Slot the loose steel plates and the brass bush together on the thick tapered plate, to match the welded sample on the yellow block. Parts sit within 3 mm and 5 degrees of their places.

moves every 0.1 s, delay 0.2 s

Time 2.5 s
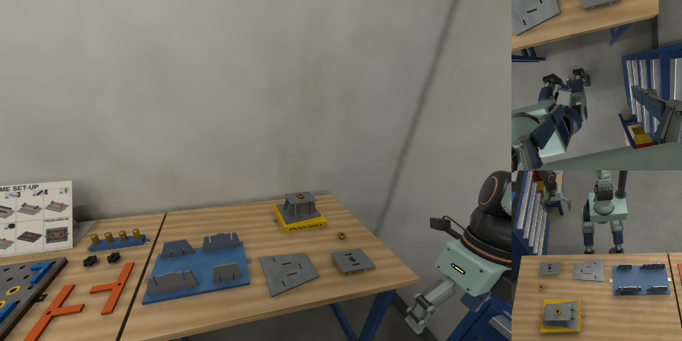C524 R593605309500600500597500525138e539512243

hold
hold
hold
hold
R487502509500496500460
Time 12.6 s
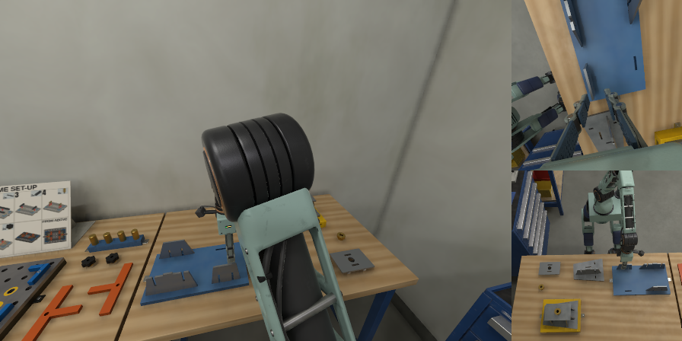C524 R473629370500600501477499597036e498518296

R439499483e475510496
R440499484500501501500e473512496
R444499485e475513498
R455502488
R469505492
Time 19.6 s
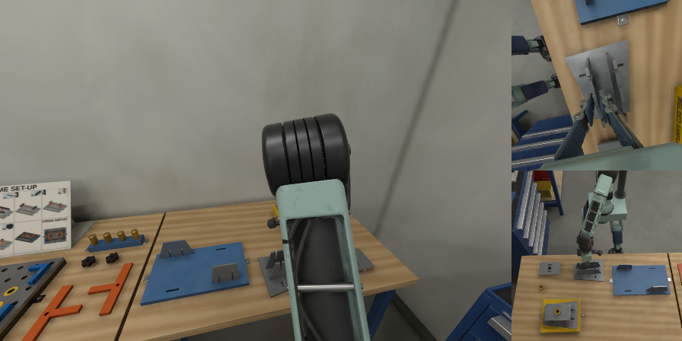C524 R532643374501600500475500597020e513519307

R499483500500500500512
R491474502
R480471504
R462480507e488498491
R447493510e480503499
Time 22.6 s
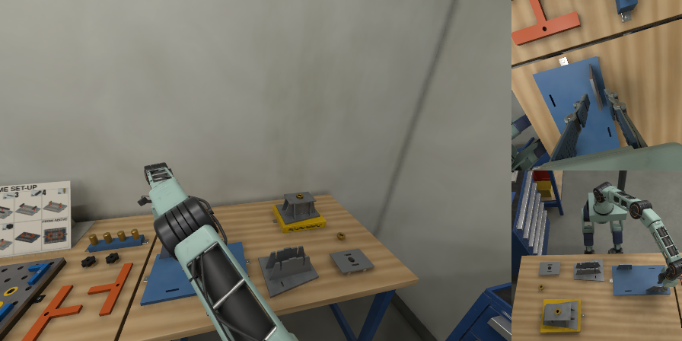C524 R416637394500600500480500598036e467561322

R500504500
hold
hold
hold
hold
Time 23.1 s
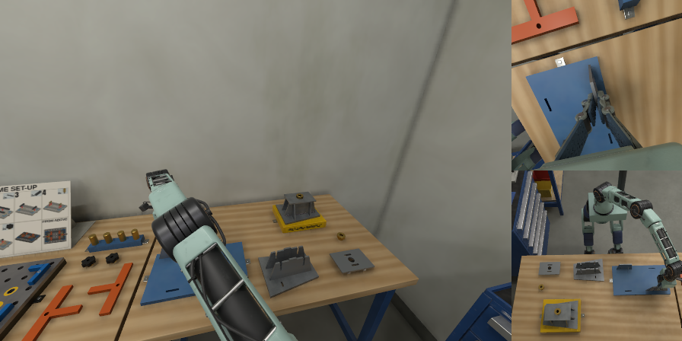C524 R416642394499600501480499598006e466561322

hold
R500494500
R503486500500501500500
R514476498500506500500
R528469495500512500500
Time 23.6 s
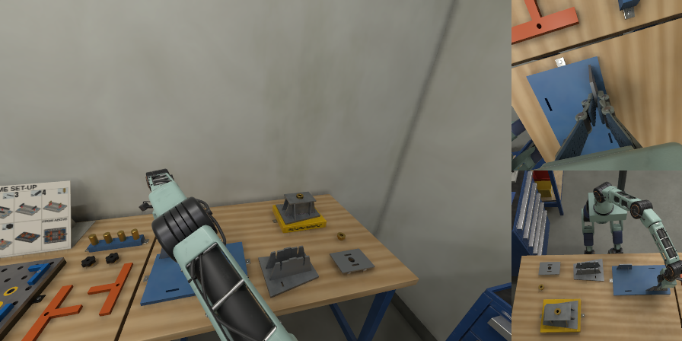C524 R416640394499600501480499598005e466560322

R543471492500518500500
R554476491500522499500e519457476
R559479490500524499500e520461476
R557479490500524499500e522467479
R557479490500524499500e522472481
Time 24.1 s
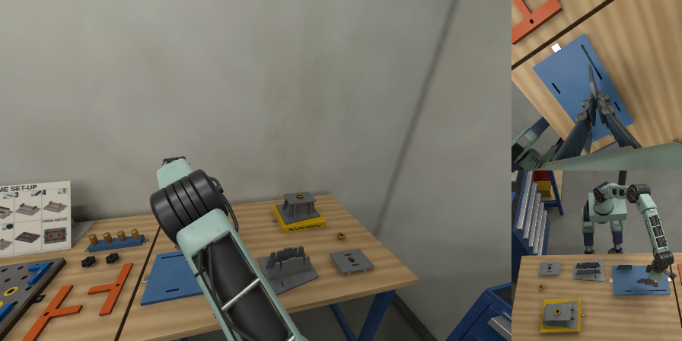C524 R437628391499600501511499599005e474542314

R558479490499525499500e522475482
R557482490499525500500
R559485490500525499500
R561489490500525499500
R560493489500525499500
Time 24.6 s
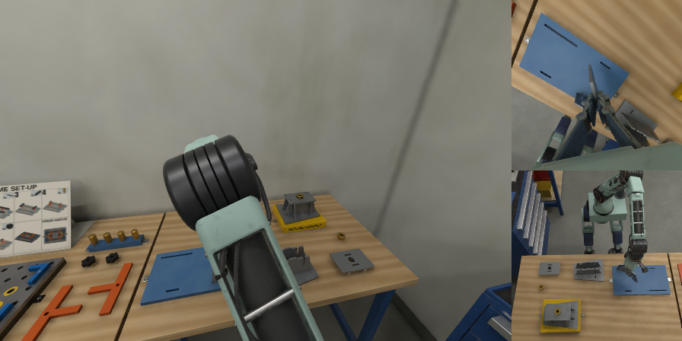C524 R469618385499600502555499583005e487526303

R559496490499525499500
R560497490499525499500e515492493
R561498490500525499500e513493494
R556500490500524500500
R542505493500518499500
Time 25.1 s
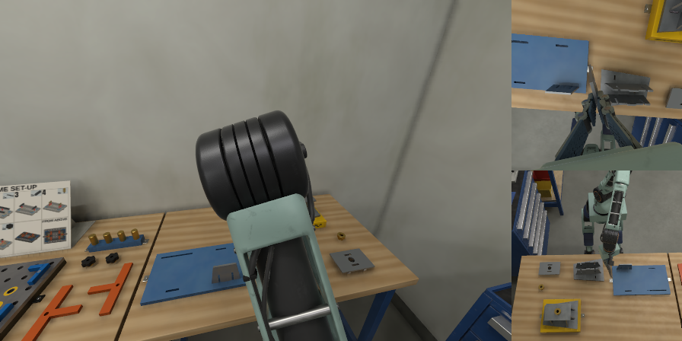C524 R502615380501600501588499548005e498518296

R528509495500512499500
R512506498500505499500
hold
R500499500500500500500
hold
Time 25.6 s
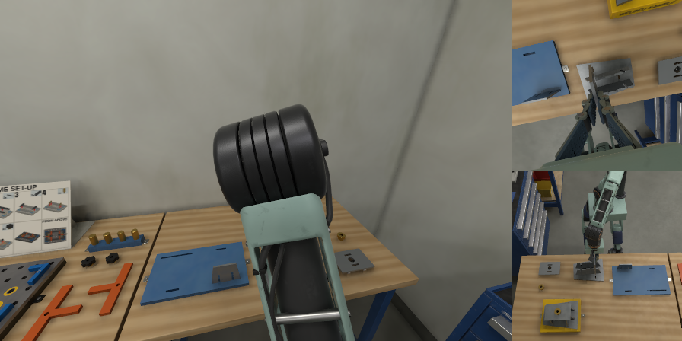C524 R519619377501600501597498525005e503516296

R499500500
R499505499
R500511499
R500513499500500501500
R500512500
R501513500
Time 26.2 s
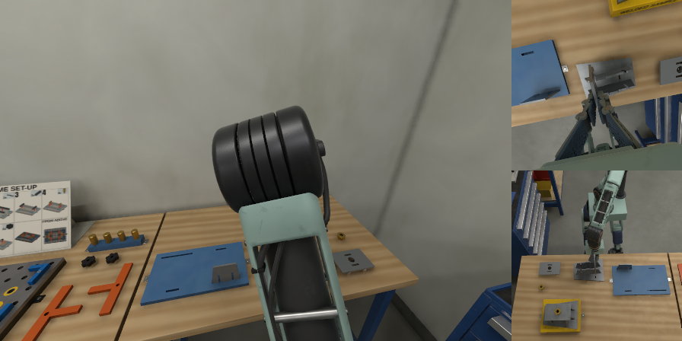C524 R519622377501600501597499525005e502517297

R500514500
R500514500
R500513500
R500511499
R500509499
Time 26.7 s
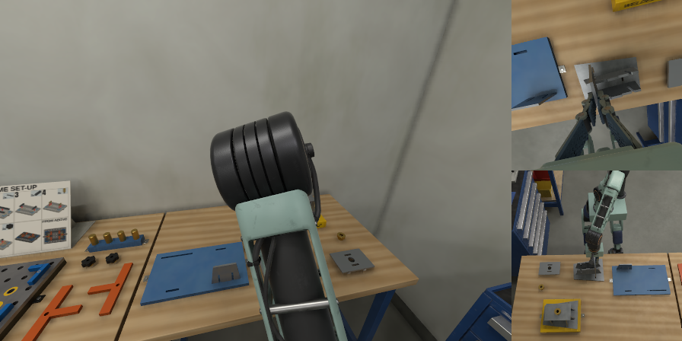C524 R519630377500600501597499525005e501519300

R500510500
R500512500
R500513500e493506507
R500512499e493506507
R500509499e497504505
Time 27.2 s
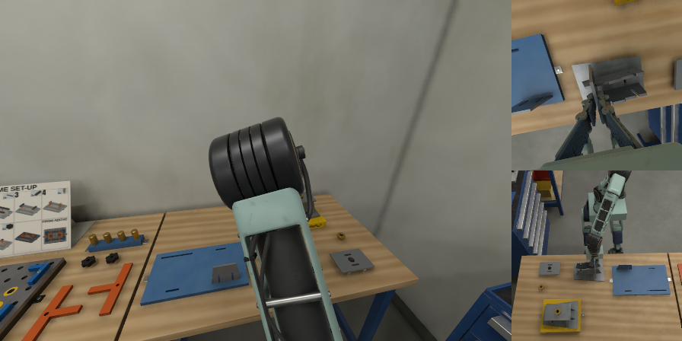C524 R519637377500600501597499525005e500521304

R500507500e499503504
R499506500e499503504
R499505500e499503504
R500503500e500501502
R500500499500500500500e500500501
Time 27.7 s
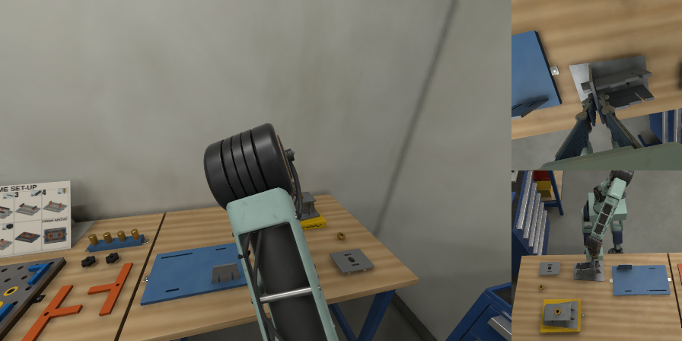C524 R519642377500600501597499525005e497523306

hold
hold
R500501500500500500518
R500500500
hold
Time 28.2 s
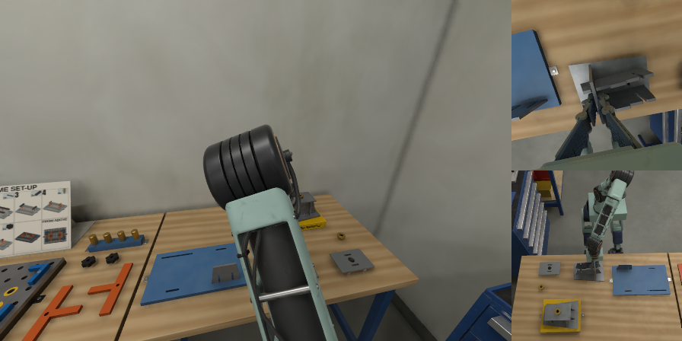C524 R519643377500600501597499525005e497524307

R500497500
R500491500
R499484500500499500512
R494475499500495500500
R486471497500488500500
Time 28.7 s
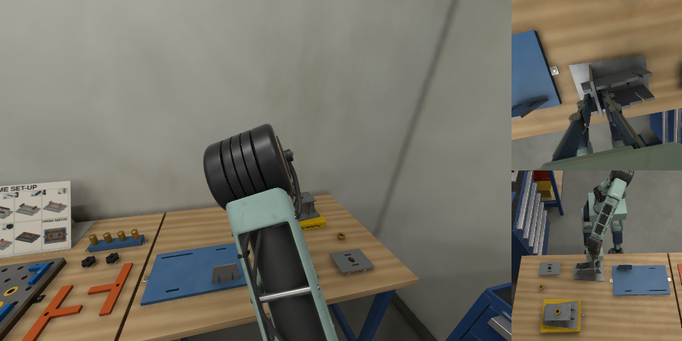C524 R519641377500600501597499525024e498523306

R476480494500478500500
R467492493499470500500
R462499493499466500500
R462499493500466500500
R462499492500465500500
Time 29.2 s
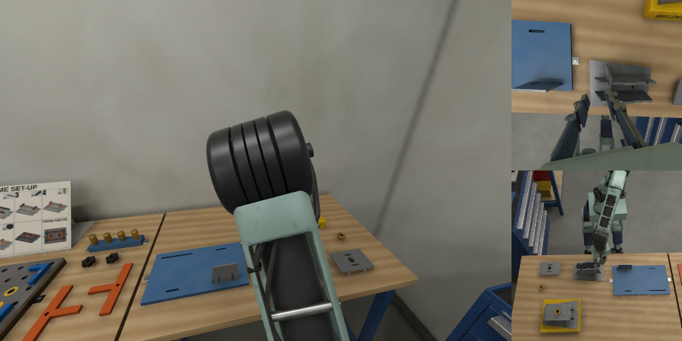C524 R509631374500600501584499554036e500518298

R463499492499466500500
R462499492499466500500
R463499492500466501500e494501496
R464499492500467501500
R464499492499468500500
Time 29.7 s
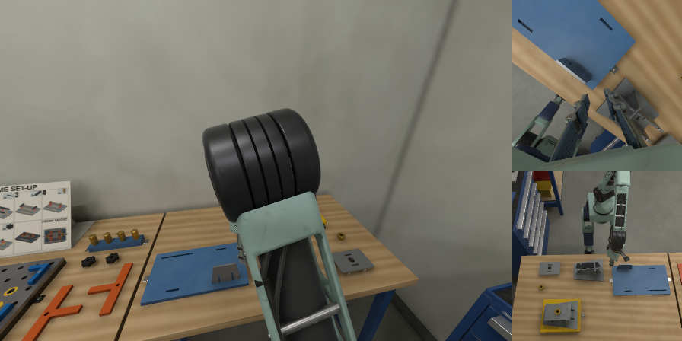C524 R488630370501600500533499594036e499517294

R472502494499475500500
R482505496500483501500
R492503499500492501500
R498501500
hold
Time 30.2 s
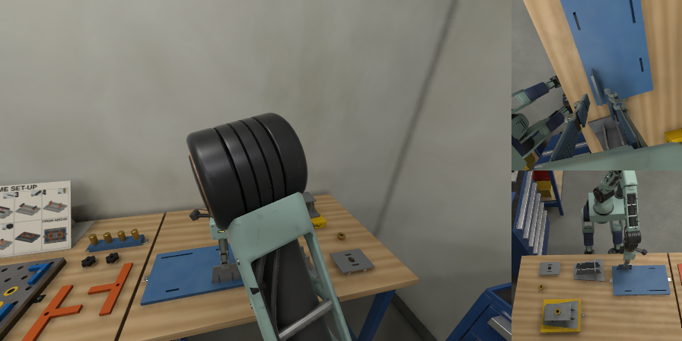C524 R472631366500600500482500598036e496518294

hold
R501511500
R501522501
R500526501
R500521501501500500464
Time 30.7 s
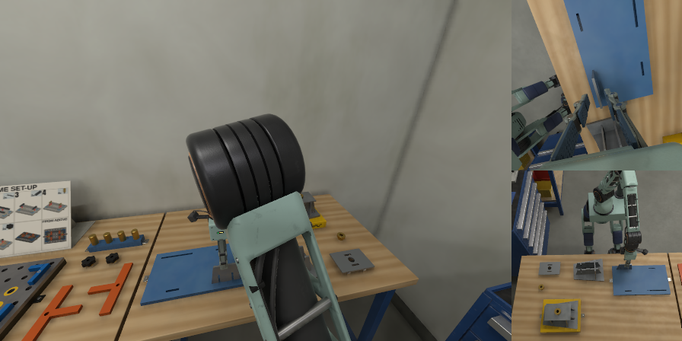C524 R471633366500600500480500598036e496518295

R501512500
R500504500
R500501500
hold
hold
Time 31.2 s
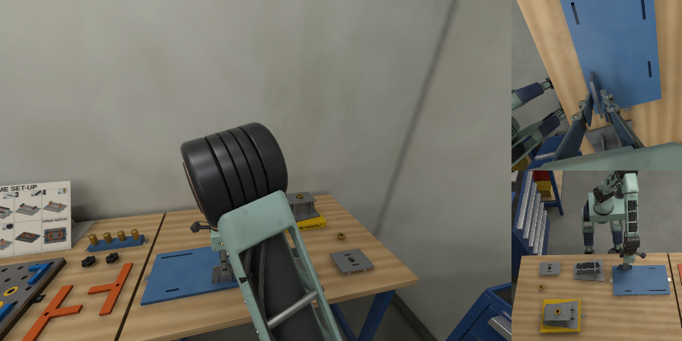C524 R471642367500600500480499598012e493521298

R500493500
R502485500500501500500
R511473503500507500500
R522464505500514500500
R535461508500522500500
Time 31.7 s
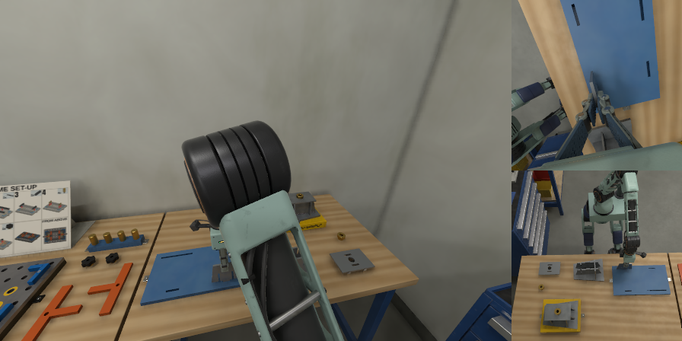C524 R472639367500600500481500598005e494520297

R546462510500528500500e517491489
R551468511500531500500
R551474511500532500500
R554483512500534500500
R556492512500535500500
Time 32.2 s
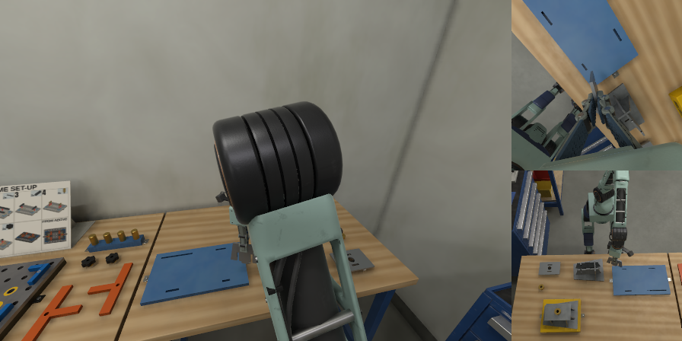C524 R492620371499600500524500597005e503515292

R556498512500535499500
R556499513500535499500
R555500512500535499500e499509521
R553502511500533499500e498510523
R540506508500525499500
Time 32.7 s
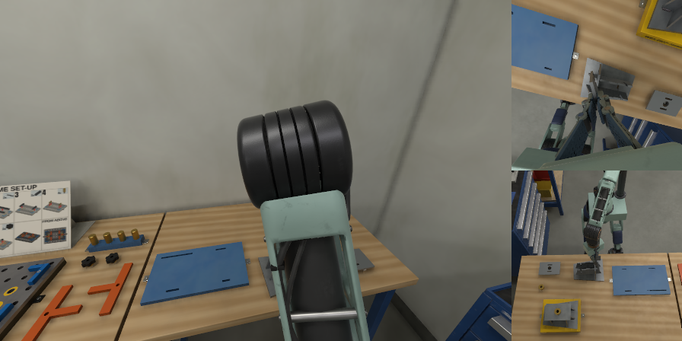C524 R522616378499600500579501562005e508516297

R528509506500517499500
R512506503501508499500
hold
R499499499
hold
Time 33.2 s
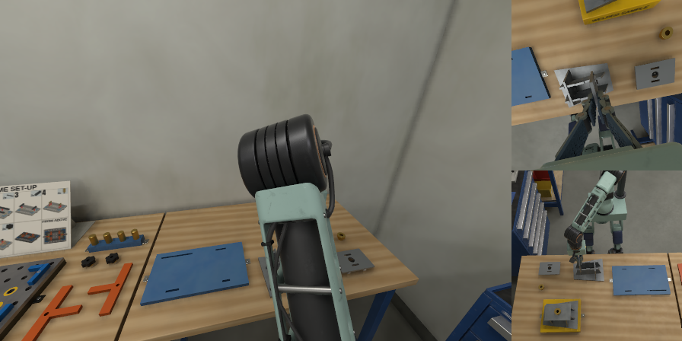C524 R541619382499600500597501524005e508520306

R500500500
R500504500
R500510500
R500513500499499501500
R500513500
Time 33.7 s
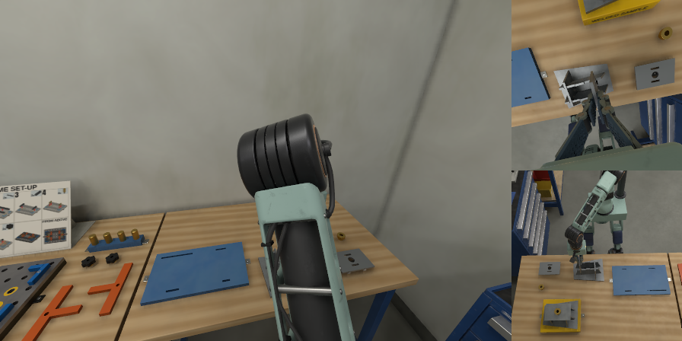C524 R541620382500600500597500524005e508520307

R500513500500500500500
R500514500
R500514500
R500513500
R500512499
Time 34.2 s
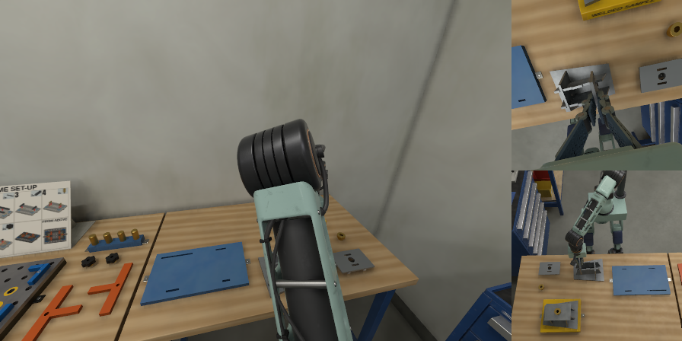C524 R541628382499600500597501525005e507522310

R500510499
R500510499
R500512500
R500513500
R500512500e496506506
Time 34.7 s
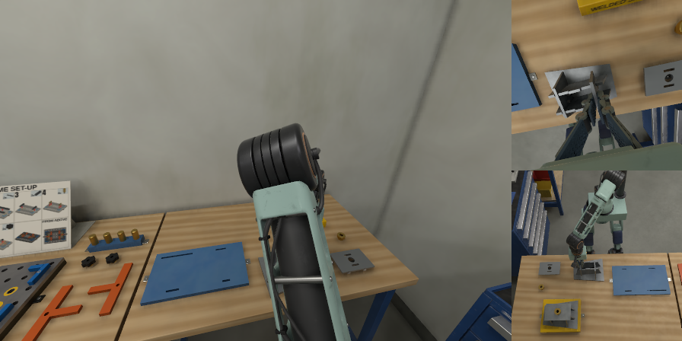C524 R541635382499600500597501525005e507524313

R500509499e496505505
R500507499
R500506499
R500506500
R500503500
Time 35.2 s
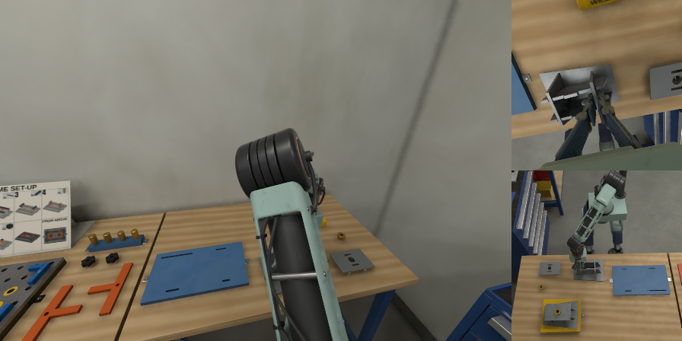C524 R541641382499600500597501525005e506526316

hold
hold
R500502499500500500518
R500501499
R500500500
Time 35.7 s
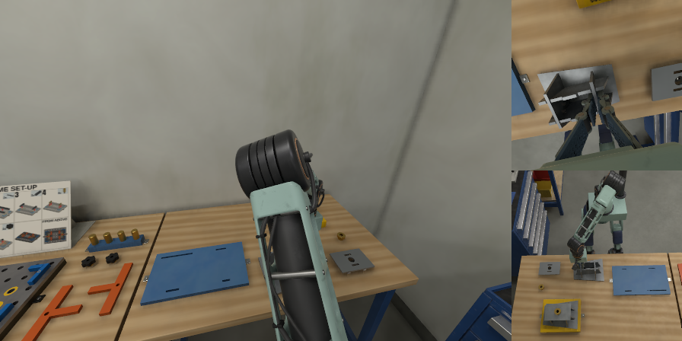C524 R541643382499600500597501525005e506527317

R500497501
R500491500
R501484500500499500540
R505475501500496500540
R512471502500490500540
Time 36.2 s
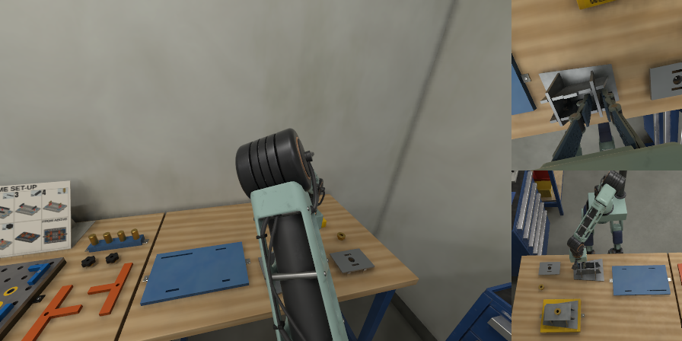C524 R541640382499600500597501525026e506526316

R525480503500479500540
R537494504500470500540
R543503505499466500540e523506515
R544506505500464500529e524508516
R542511505500465500500
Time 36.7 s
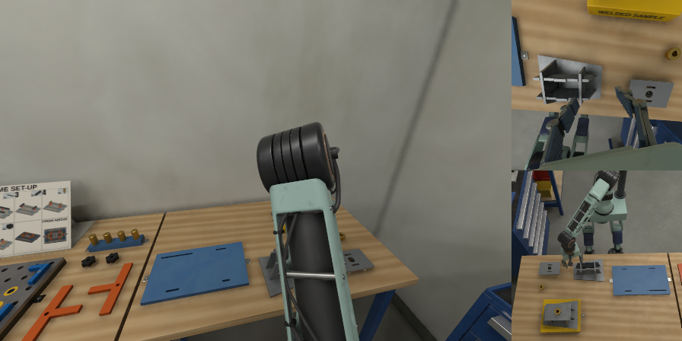C524 R554631384500600500581500558091e513524314

R543516504500465500500
R542519505501466500500
R542520505501466500500
R541520504501466500500
R540521504501467500500
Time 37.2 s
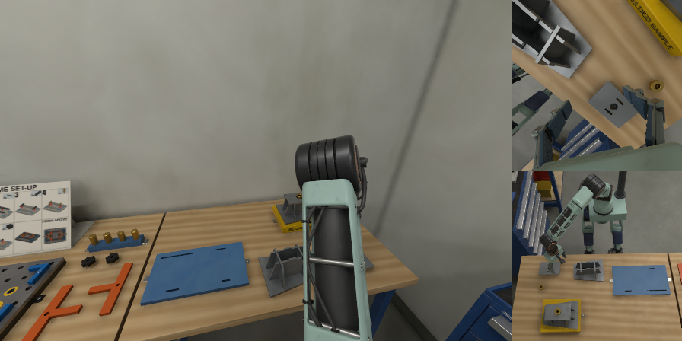C524 R577639386499600499528501596112e529530323

R532519503501474500500
R520515502501482499500e514511507
R509508501501491499500e504506504
R502502501
hold
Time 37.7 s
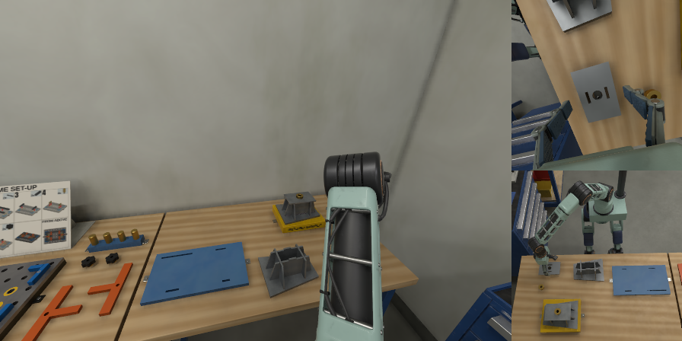C524 R594649388500600499480501598112e544538329

R500500500
R500502500
R500509500
R501516500
R502519500
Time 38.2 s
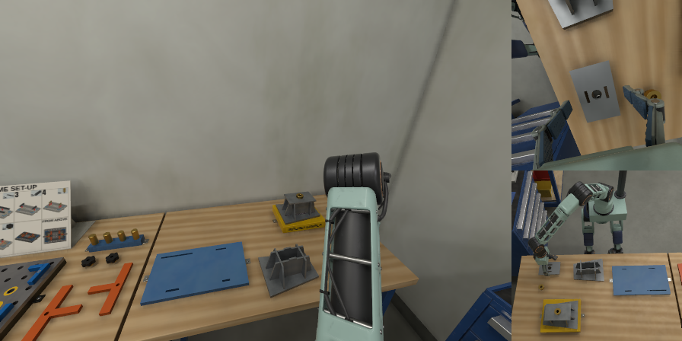C524 R594649388500600500480500598112e544538330

R501516500501500500460
R501509500501500499460
R500503500500500499460
R500501500500500500460
R500500500500500500460
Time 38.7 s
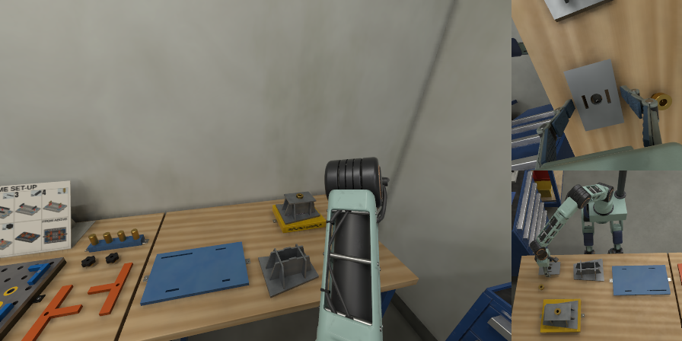C524 R595657388500600501480499598096e545541332

R500500500500500500490
R500501500500500500490
R500501500500500500490
hold
hold
hold
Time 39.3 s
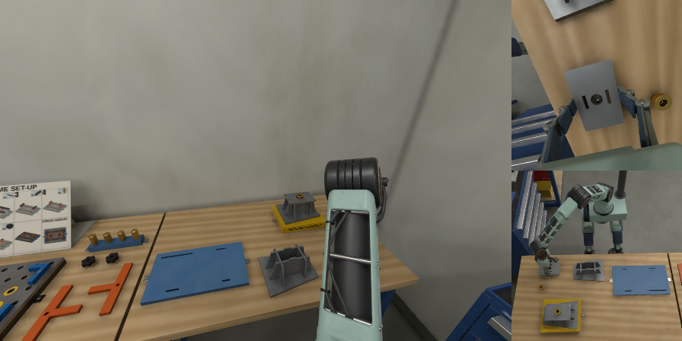C524 R595657388500600500480500598089e545541332

hold
R500494500
R499486500
R492473499
R482463498
R469460497500499500500
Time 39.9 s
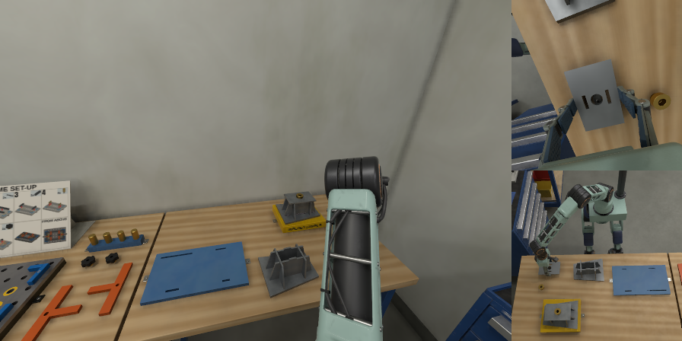C524 R594655388500600500480500598089e545540331

R459463495
R454468494499499500500e472478480
R452472494e472480480
R448480494499499500500e475483479
R446488493499498500500e478486480
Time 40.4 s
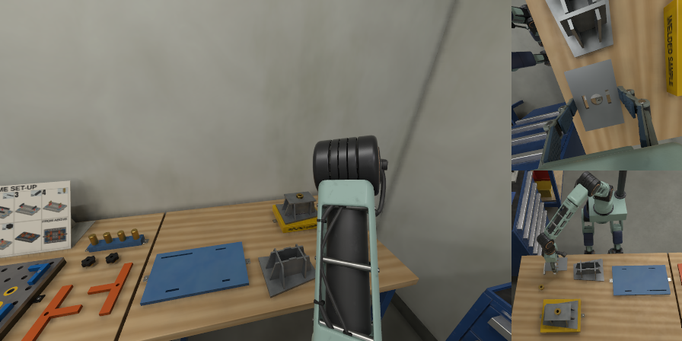C524 R577636386501600500479500598089e533528320

R444493493e480488482
R445497493499499501500e482491485
R446501493499498501500e483494488
R449504493e484496490
R462506495
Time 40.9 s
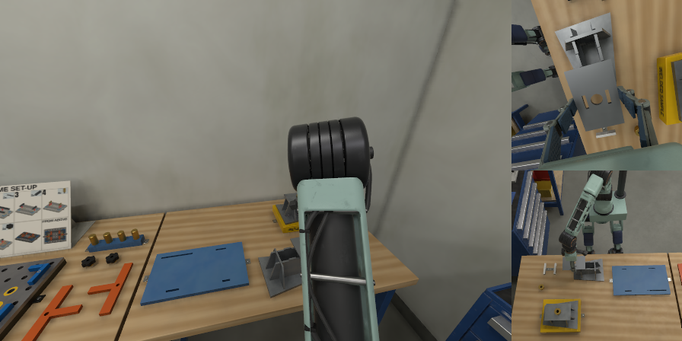C524 R548631382501600499477501597089e521520310

R477508497
R490505498
R497501499
hold
hold
